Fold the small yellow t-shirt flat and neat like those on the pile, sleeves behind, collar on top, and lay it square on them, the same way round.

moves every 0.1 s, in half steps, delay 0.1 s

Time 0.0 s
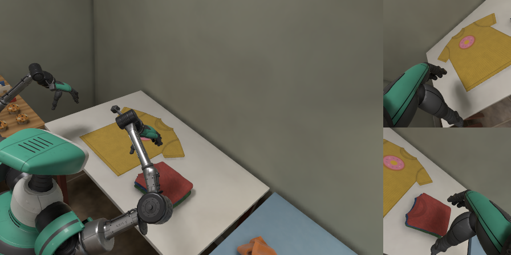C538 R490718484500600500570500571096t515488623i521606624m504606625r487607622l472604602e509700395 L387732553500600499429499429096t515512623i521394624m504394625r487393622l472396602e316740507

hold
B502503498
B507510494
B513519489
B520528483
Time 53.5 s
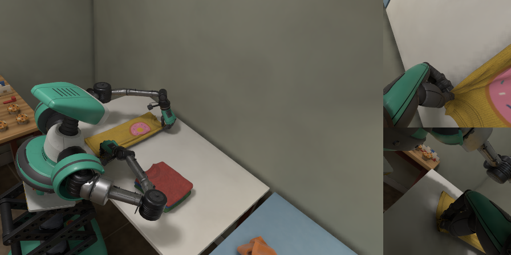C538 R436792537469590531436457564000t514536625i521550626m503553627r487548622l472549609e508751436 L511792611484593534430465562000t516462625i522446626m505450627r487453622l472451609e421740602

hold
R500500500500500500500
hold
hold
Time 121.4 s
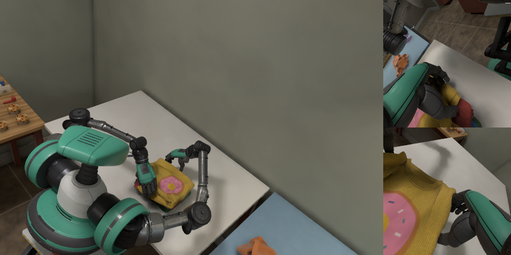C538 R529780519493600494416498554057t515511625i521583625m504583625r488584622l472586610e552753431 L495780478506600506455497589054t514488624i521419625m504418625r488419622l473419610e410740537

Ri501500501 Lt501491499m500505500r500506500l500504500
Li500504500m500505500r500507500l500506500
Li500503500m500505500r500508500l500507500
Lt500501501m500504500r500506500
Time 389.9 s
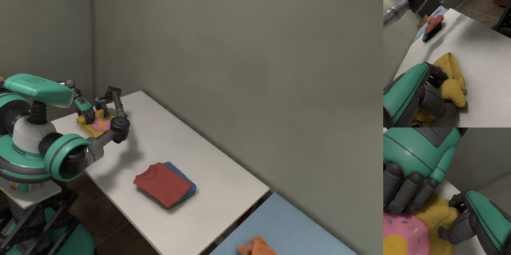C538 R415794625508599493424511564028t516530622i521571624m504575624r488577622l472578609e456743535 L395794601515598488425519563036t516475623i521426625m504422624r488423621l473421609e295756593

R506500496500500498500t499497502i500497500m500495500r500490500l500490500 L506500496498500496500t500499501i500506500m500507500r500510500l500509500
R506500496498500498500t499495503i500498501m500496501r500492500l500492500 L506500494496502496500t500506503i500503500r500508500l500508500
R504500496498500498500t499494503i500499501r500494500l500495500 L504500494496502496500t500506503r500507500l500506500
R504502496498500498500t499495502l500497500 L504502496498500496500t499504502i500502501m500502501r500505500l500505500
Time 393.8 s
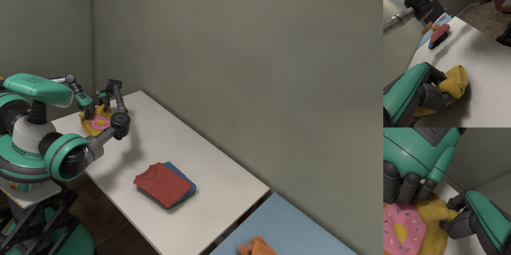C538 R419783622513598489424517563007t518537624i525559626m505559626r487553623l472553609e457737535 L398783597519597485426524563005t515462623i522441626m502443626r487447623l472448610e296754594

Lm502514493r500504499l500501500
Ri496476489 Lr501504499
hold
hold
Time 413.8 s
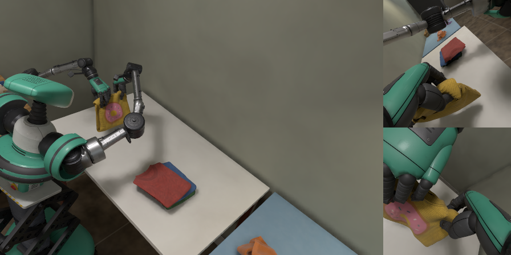C538 R445741601511599491423514562007t516537623i520560626m505559626r487552622l472553609e475720517 L424741575513598489424517562005t515463623i520442627m502444626r488449623l472449610e328737603

B495482500
B494476500
B492470500
B491464500
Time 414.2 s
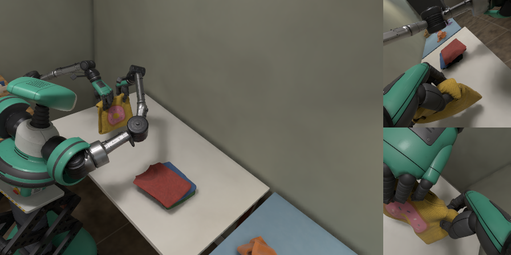C538 R451741594511599491423514562007t516537623i520560626m505559626r487552622l472553609e480720511 L430741569513598489424517562005t515463623i520442627m502444626r488449623l472449610e332737598

B489459500
B488455500
B487451500
B487447500
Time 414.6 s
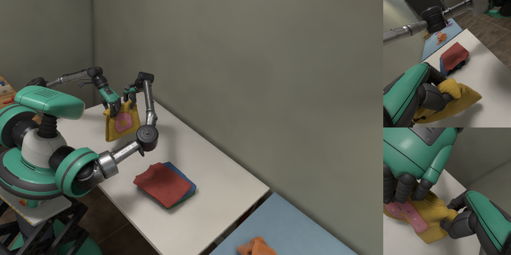C538 R463741581511599491423514562007t516537623i520560626m505559626r487552622l472553609e492720498 L443741555513598489424517562005t515463623i520442627m502444626r488449623l472449610e344737585

B486443500
B485441500
B484440500
B484439500
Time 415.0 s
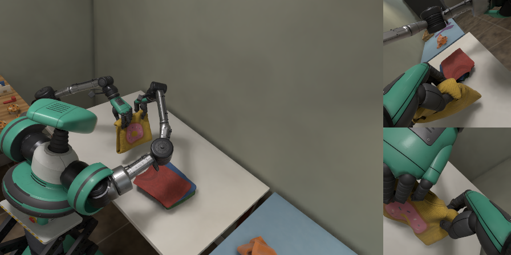C538 R481741562511599491423514562007t516537623i520560626m505559626r487552622l472553609e509720480 L460741537513598489423517562005t515463623i520442627m502444626r488449623l472449610e361737567

B484439500
B484439500
B485440500
B485441500
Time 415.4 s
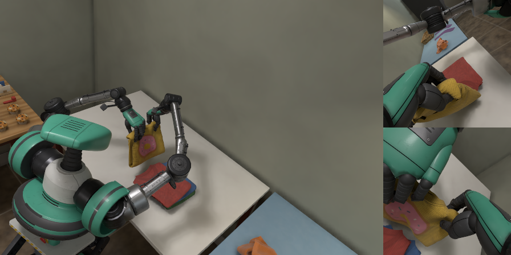C538 R499741542511599491423514562007t516537623i520560626m505559626r487552622l472553609e528720460 L479741516513598489424517562005t515463623i520442627m502444626r488449623l472449610e380737547

B486444499
B486447499
B487451500
B488455501
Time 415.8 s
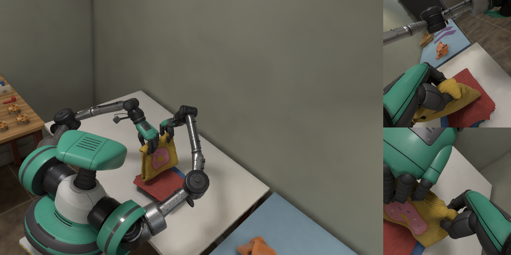C538 R516741524511599491423514562007t516537623i520560626m505559626r487552622l472553609e545720442 L496741498513599489424517562005t515463623i520442627m502444626r488449623l472449610e397737529

B490460500
B491465500
B492471500
B494476500
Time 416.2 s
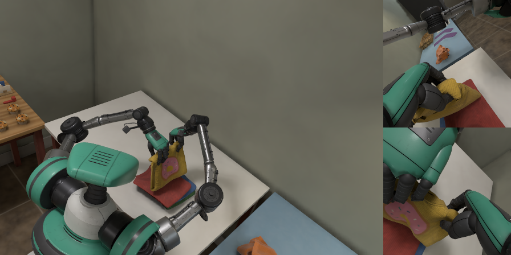C538 R528741511510599491423514562007t516537623i520560626m505559626r487552622l472553609e557720429 L507741486513599489424517562005t515463623i520442627m502444626r488449623l472449610e409737515

B496482500
B497489500
hold
hold
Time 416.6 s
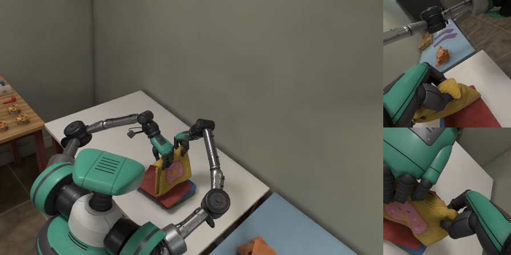C538 R533741506510599491423514562007t516537623i520560626m505559626r487552622l472553609e563720423 L512741481513599489424517562005t515463623i520442627m502444626r488449623l472449610e415737509

hold
hold
hold
hold
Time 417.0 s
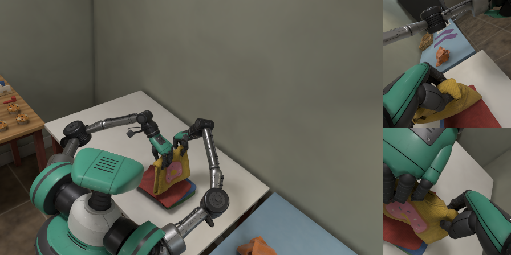C538 R532741507511599491423514562007t516537623i520560626m505559626r487552622l472553609e563720423 L512741481513598489424517562005t515463623i520442627m502444626r488449623l472449610e415737509

hold
hold
hold
hold
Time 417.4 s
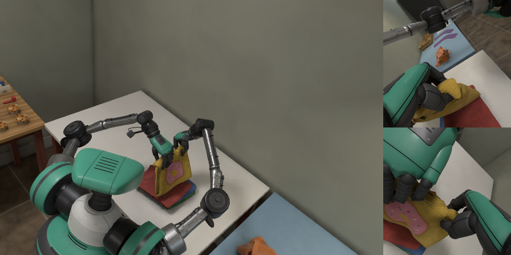C538 R532741507511599491423514562007t516537623i520560626m505559626r487552622l472553609e563720422 L512741481513598489424517562005t515463623i520442627m502444626r488449623l472449610e415737509

hold
hold
hold
hold
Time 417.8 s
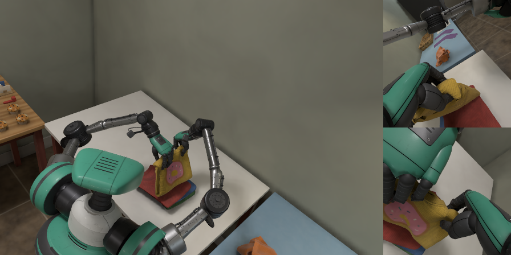C538 R532741507511599491423514562007t516537623i520560626m505559626r487552622l472553609e563720422 L512741481513598489424517562005t515463623i520442627m502444626r488449623l472449610e415737509

hold
hold
hold
hold
